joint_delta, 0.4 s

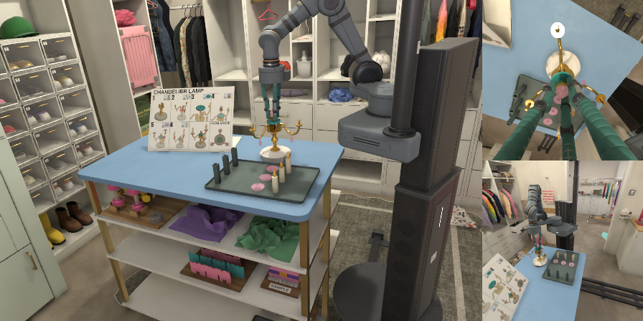R joints 28 -70 21 104 -17 64 -154, 457 163 180, 1 1 -100, 0 -100 -1, 27. Torso joints 796. Base. Camera -483 1107 599, 71 -57 -41, -65 -75 -9

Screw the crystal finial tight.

R525470509485497507567473 B500500500
